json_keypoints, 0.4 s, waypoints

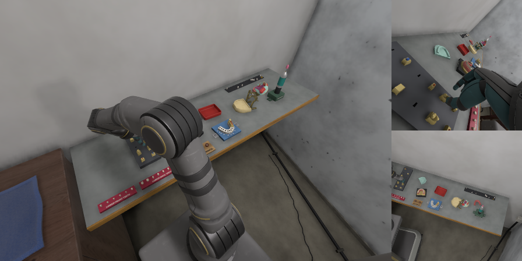R 463 -19 61, 0 -2 -100, -9 -100 2, 12, tips 13 22 104, 13 57 106, 6 37 62. Base. Head -39 48. Camera 1 109 608, 52 -43 -74, -63 -78 0
{"arm": {"points": [462.9, -16.6, 180.9, 464.1, -2.7, 60.6, 461.3, -34.6, 61.2], "thumb": [13.3, 22.4, 104.3], "index": [12.9, 57.2, 105.6], "middle": [5.7, 36.9, 62.2]}, "base": [0.0, 0.0, 0.000], "head": [-0.682, 0.830]}

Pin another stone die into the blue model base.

{"arm": {"points": [463.6, -17.2, 148.6, 464.7, -3.3, 28.3, 461.9, -34.8, 28.8], "thumb": [13.2, 21.8, 104.3], "index": [13.0, 56.9, 105.3], "middle": [5.7, 36.6, 61.6]}, "base": [0.1, 0.2, 0.000]}
